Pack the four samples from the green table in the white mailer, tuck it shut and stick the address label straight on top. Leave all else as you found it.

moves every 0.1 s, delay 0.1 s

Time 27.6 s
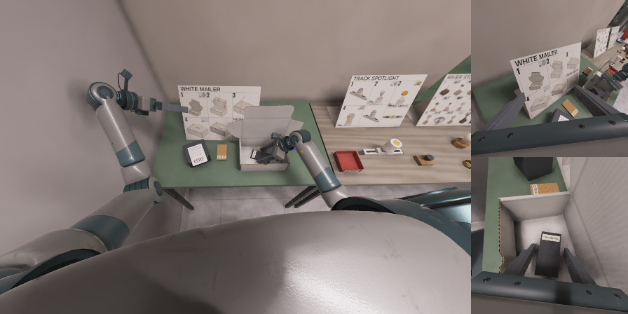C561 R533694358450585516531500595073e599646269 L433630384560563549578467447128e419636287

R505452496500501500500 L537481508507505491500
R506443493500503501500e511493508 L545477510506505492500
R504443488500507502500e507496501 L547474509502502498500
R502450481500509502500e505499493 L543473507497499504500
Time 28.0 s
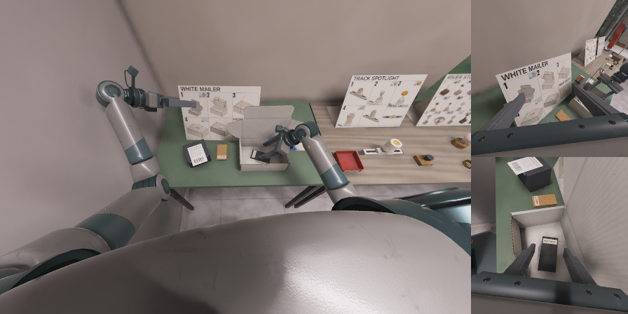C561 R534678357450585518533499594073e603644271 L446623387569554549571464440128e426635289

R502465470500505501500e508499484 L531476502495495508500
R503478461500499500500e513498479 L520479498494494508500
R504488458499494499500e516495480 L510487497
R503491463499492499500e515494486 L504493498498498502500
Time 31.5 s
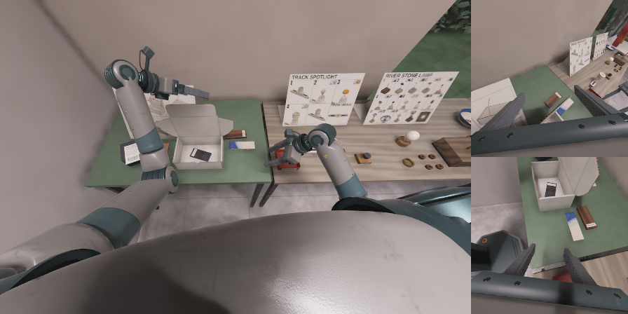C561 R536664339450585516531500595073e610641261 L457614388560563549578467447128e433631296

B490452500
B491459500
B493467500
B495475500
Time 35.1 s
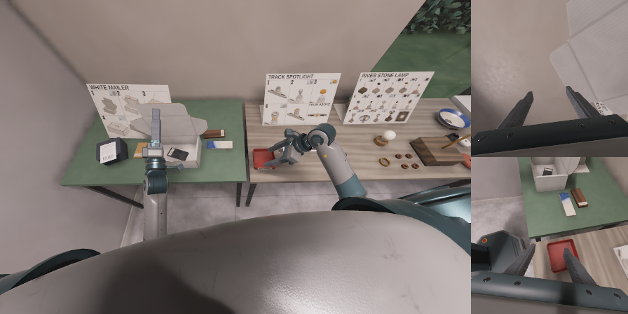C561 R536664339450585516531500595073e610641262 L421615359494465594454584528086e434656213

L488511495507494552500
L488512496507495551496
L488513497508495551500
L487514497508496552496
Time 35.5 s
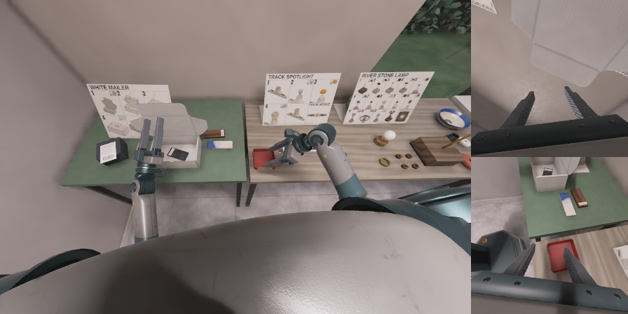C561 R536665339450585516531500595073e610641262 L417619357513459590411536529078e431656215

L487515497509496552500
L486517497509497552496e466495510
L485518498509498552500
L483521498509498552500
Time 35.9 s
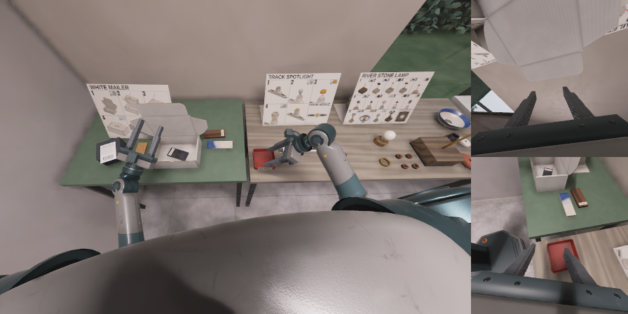C561 R536665339450585516531500595073e610641262 L413625357534465587407472525070e420655218

L481523498509499552500
L479524499509500552500
L477526500509502552500e457486508
L475528501508503552497e458484509
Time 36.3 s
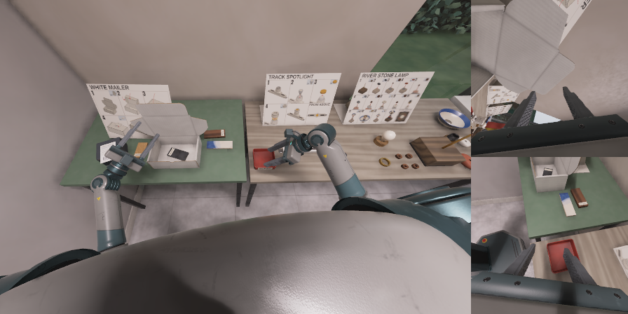C561 R536665339450585516531500595073e610641262 L406633356550483585443419517070e405651221

L472531501507505553497e457482508
L469534502505506553500e456479507
L466537503503507553500
L463539504501507552500
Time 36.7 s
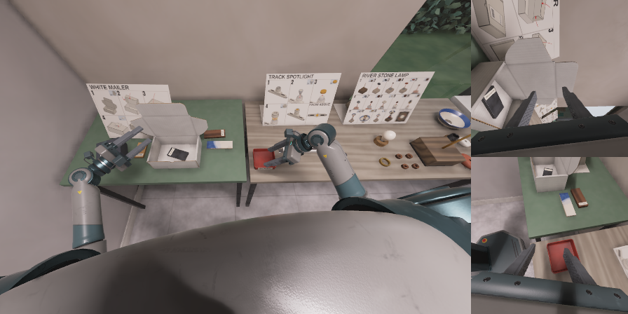C561 R536664339450585516531500595073e610641262 L397644357557511582505401510067e390645223

L460541504498508552500
L458541504495509551500
L458540504493508547500e467475515
L461536504492508543500e475479517
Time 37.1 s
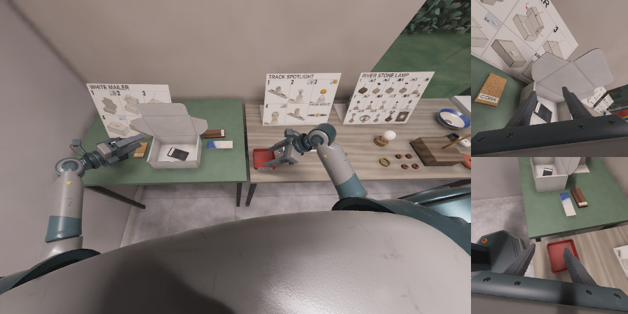C561 R536664339450585516531500595073e611641262 L383659359546546576564424507067e375635226

L465532504492507538500
L468527503492506535500
L472522503492504530500
L475517502493504527500
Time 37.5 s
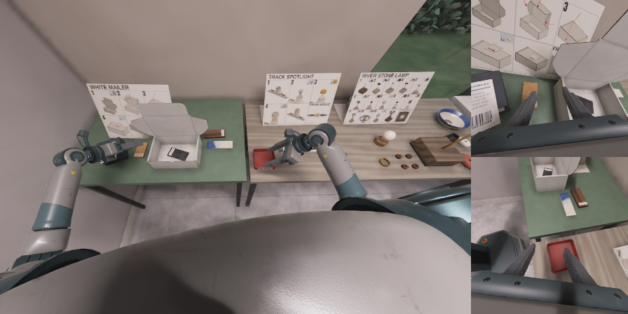C561 R536664339450585516531500595073e611641262 L370671361524570567593464504067e368629232

L479514502494504524500
L482511502495504521500
L489506502497502514500
L495502501
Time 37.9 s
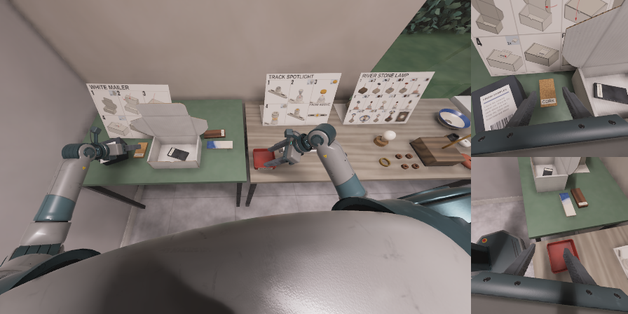C561 R536664339450585516531500595073e611641262 L362677362504580560600494501067e366626236

hold
hold
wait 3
L502499500
hold
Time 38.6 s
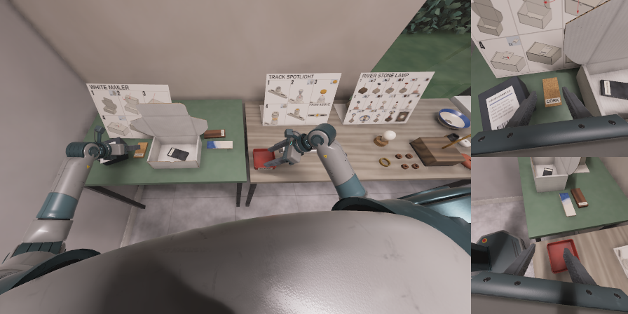C561 R536664339450585516531500595073e611641262 L361678362500581559600500501067e366627237

hold
hold
L501506505
L501514512
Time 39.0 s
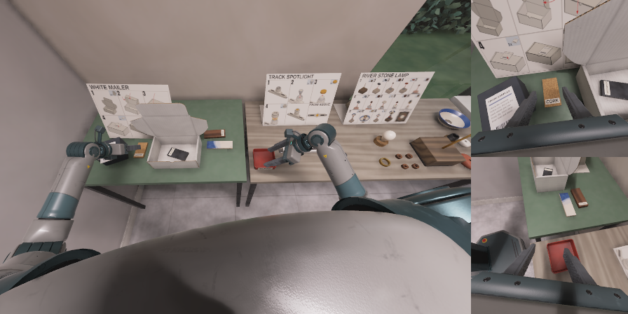C561 R536664339450585516531500595073e611641262 L361678362500581559600500501067e366627237

L502522517
L502525519
L502526520
L502525519
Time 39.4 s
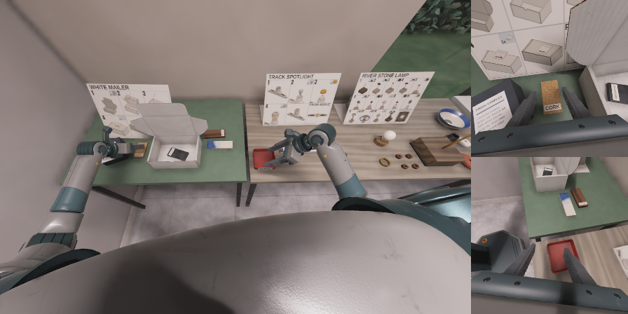C561 R536664339450585516531500595073e611641262 L361686369500581559600500500067e369629243

L502523517
L501519514
L501511509
hold
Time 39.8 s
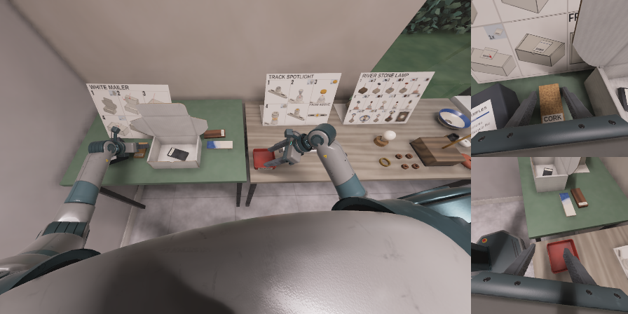C561 R536664339450585516531500595073e611641262 L362694375500581559600500500067e374631250

hold
L500498499500500500460
L500499499500500500460
L500499499500500500460
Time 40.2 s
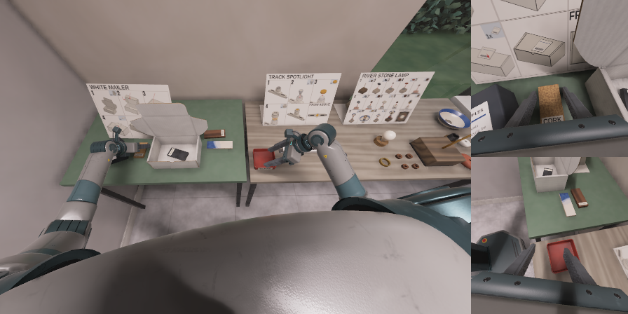C561 R536664339450585516531500595073e611641262 L362695375500581559600500500055e375631252

L501499499500500500490
L501499499500500500490
L501499499500500500490
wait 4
L502486498500501500500
L504471496500504500500
L509454491501510500500e481487490
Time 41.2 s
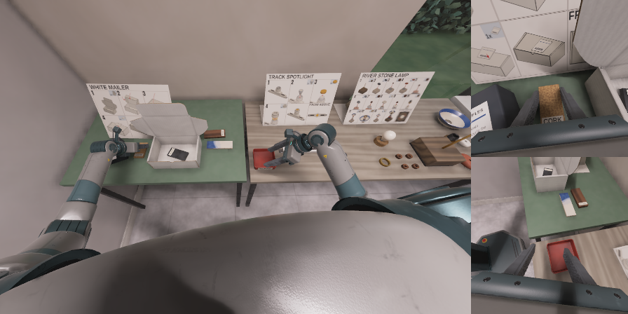C561 R536664339450585516531500595073e611641262 L362694375500581559600500500054e374631251

L516447485501517500500e474482485
L526446480501524499500e471478483
L535451477501529499500
L546460476501531499500
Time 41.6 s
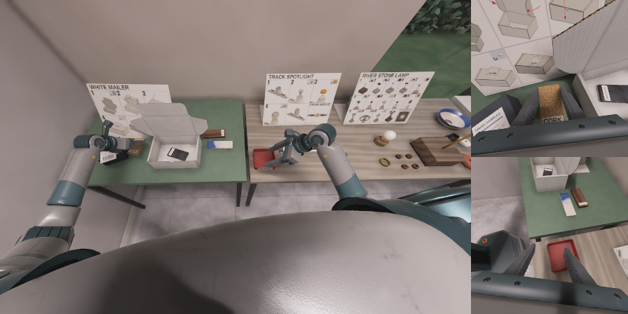C561 R536664339450585516531500595073e611641262 L367677371509580559599501483054e366625246

L555470478500532499500
L563481481500532499500
L567489485499532499500
L568497490499532500500
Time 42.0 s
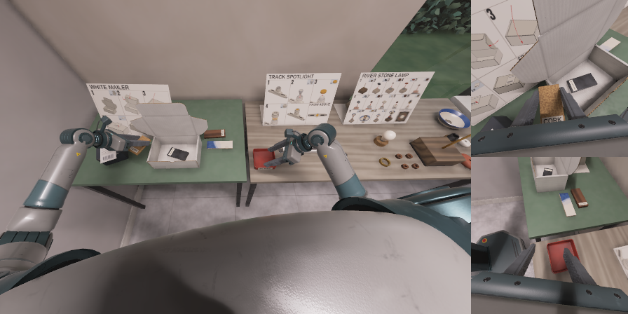C561 R536664339450585516531500595073e611641262 L384666364531580552586501448054e360619244

L568502495499532500500e516507533
L567507498499531500500e522509538
L563509500499530500500
L552509501500525501500
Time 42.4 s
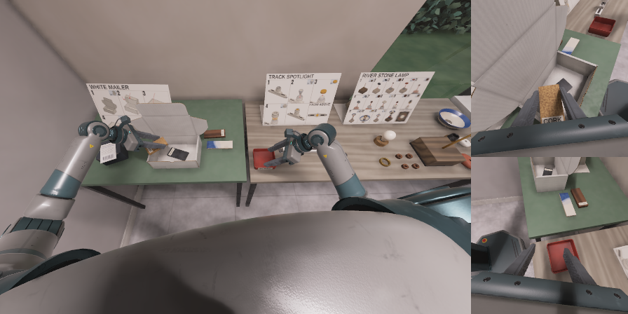C561 R536664339450585516531500595073e611641262 L408666362548580536560500420054e364620254

L539507501500519501500
L523504500500511500500
hold
hold
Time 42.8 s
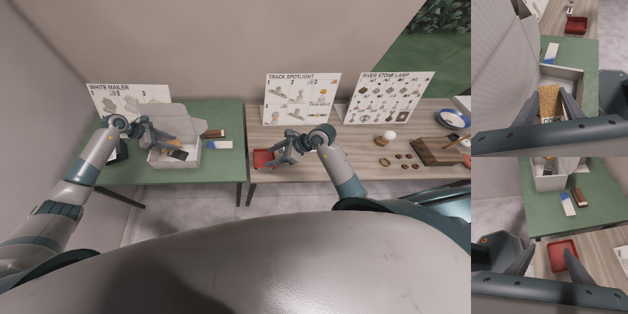C561 R536664339450585516531500595073e610641261 L423670362554581522537500407054e370622264

L500499499
hold
L500501500
L500513499
L500526499
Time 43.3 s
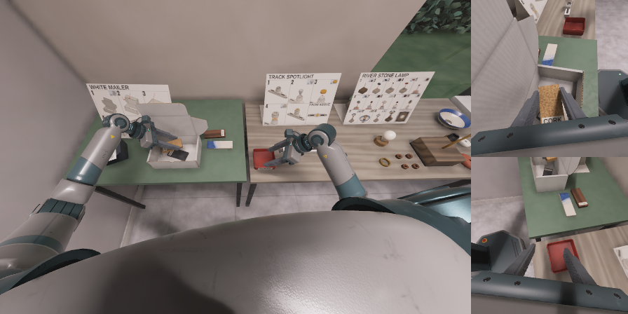C561 R536664339450585516531500595073e611641262 L424670362555581521536500407054e370622264

L501540499
L501546499
L501543499
L499534499500499501519
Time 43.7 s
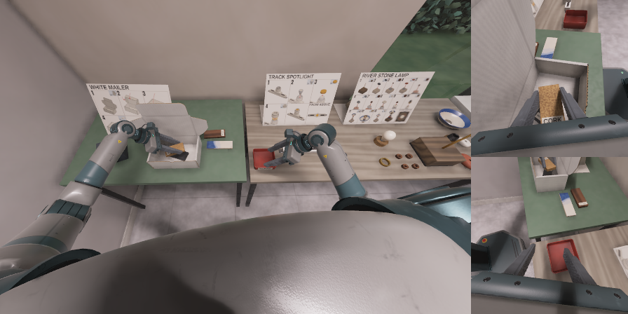C561 R536664339450585516531500595073e611641262 L424682362555581521536499407054e374625264

L500520499
hold
hold
hold
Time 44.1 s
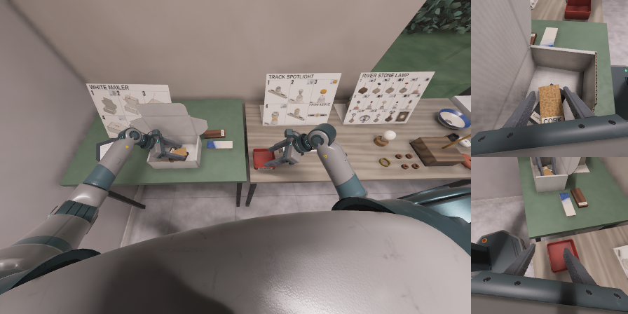C561 R536664339450585516531500595073e610641262 L424691362555581521537500407073e376628264

hold
hold
hold
L499499499
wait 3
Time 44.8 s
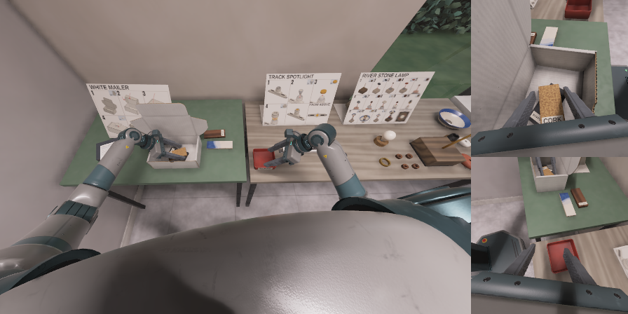C561 R536664339450585516531500595073e610641262 L424691362555581521537500407073e376628264

R490501509500498500500 L498486498e498499499
R480504520500496501500 L494472497
R467507533501494502500 L488456497
R459509541501493502500 L483448497
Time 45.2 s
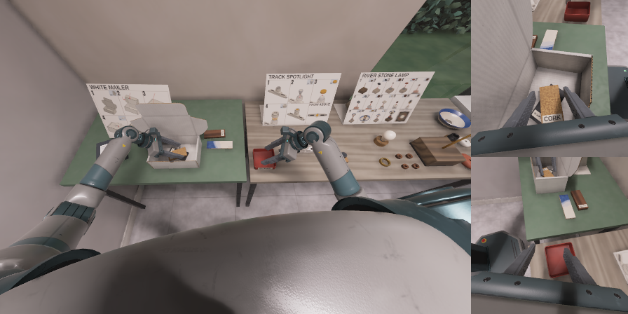C561 R532665344449585515528500596073e608642266 L422686362554581522537500407073e375627263

R455509545501492502500e460504550 L477444495500501501500
R454509546501492502497e457501551 L471444494499501502495
R454509546501491502500e457498550 L465447493
R454510547501492502500e457494549 L460449494499501502493
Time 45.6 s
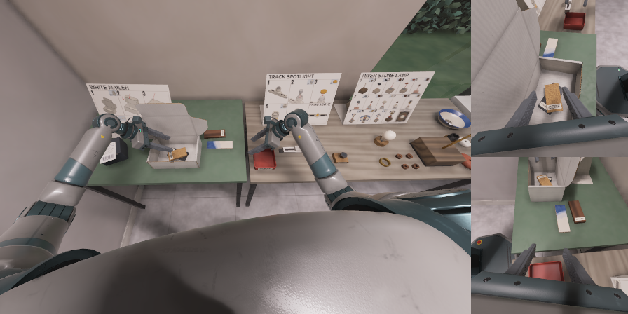C561 R516669359446583509518501598070e596643282 L414667360553582521537500407068e366619262

R454510547501492502500e456490548 L458452495498501503500
R454510547501492502500e455487547 L456453499498502504493
R455510547501492502500e454483547 L457454503498503504500
R455510547501492502497e453479547 L458454508498505505493
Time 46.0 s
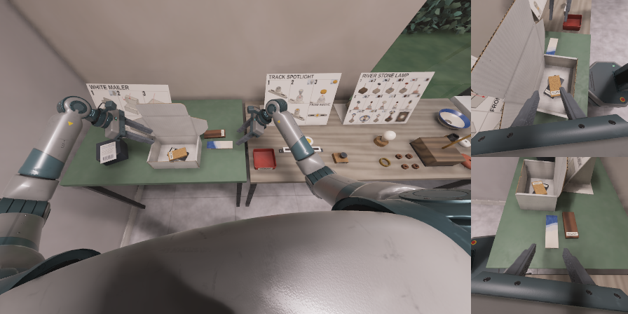C561 R500673376443582503507501600070e580640300 L399650359550585519535500406054e358609262

R456509546501492502500e452474546 L459455513498507506500
R457508544502492502500e452470544 L460458519498509506500
R464507537501494502500e457471538 L461470524498512506500
R473505528501496502500 L462485528499514507500
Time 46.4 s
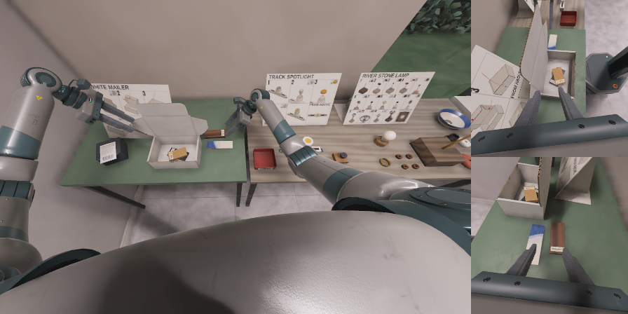C561 R484677392440580497497501600067e564632316 L384635364546588513527500404047e355597271

R485503516501498501500 L464506529499515507500
L467522528500515507500
L475529522500512505500
L483526515500509504500
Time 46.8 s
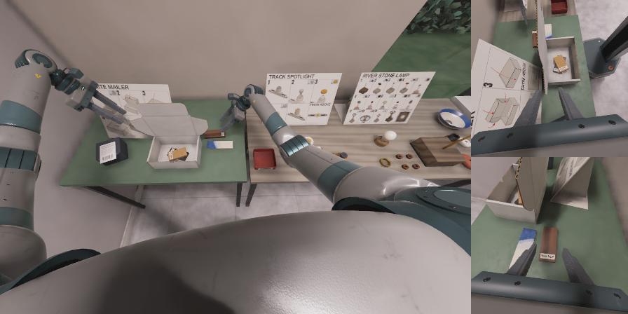C561 R478678398440580496494500600067e555625323 L371637374542591503509500400047e361587287

L491517507500505503500
hold
hold
L501500499
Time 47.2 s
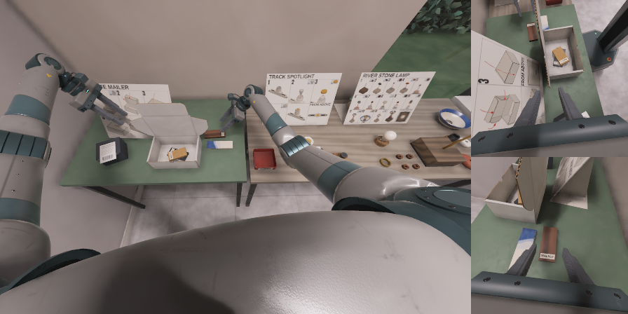C561 R478678398440580496494500600067e555625322 L367643377540592500503499400047e366584295

L501500499501500501500
hold
hold
hold
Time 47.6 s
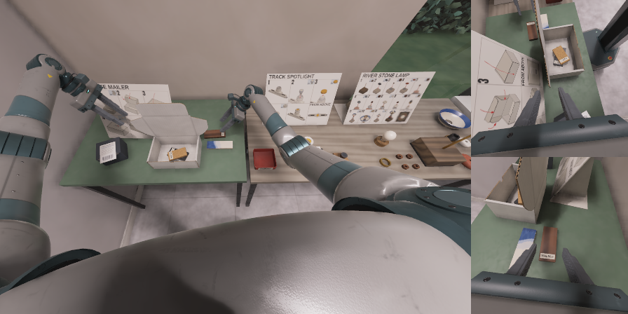C561 R478678398440580496494500600067e555626323 L367643378539592501502500400047e366584295

hold
R502499499 L503498498
R503499499 L503497498
hold
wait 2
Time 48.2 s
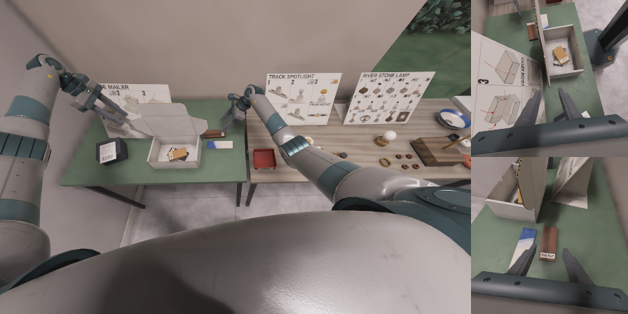C561 R479678398440580496494500600067e556626323 L367643377539592501502500400047e365584294

R495506499
R489514498
R483522497500499500500
R481524497
R481525497
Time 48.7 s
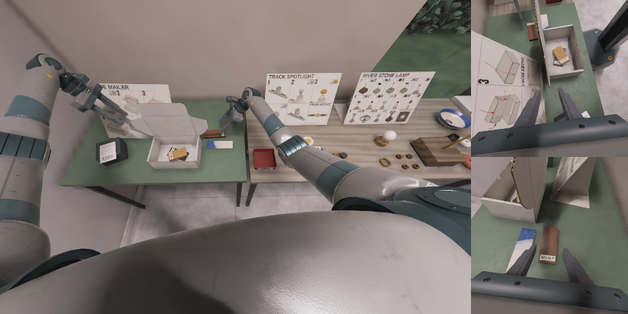C561 R475683398440580496494500600067e553625323 L367643378539592501502500400047e365584294

R482525497
R483523497
R486518498
R491511498
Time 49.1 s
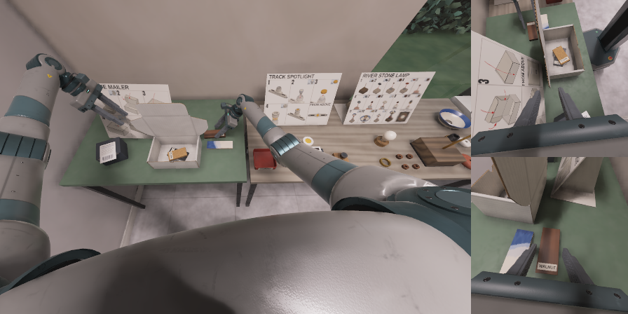C561 R468692397440580495493501600067e546624324 L367643378539592501502500400047e366584294

hold
hold
R502498499501500500460
R502498499500500500460
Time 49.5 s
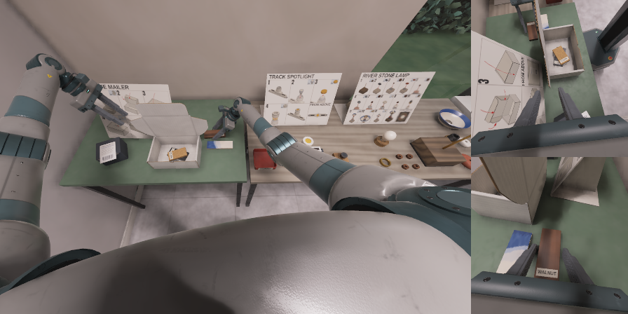C561 R466695397440580496493500600067e543623324 L367643377539592501502500400047e366584294

R501498499500500500460
R501498499500500500490
R501498499500500500490
R501498498500500500490
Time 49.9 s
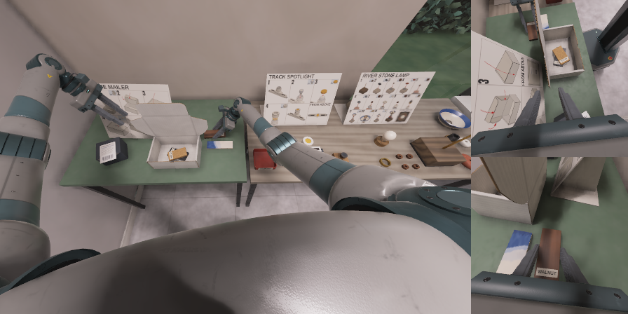C561 R466695397440580496493500600054e543623324 L367643377539592501502500400047e366584294

hold
hold
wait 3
R503486495
R505473488500501498500e511511490
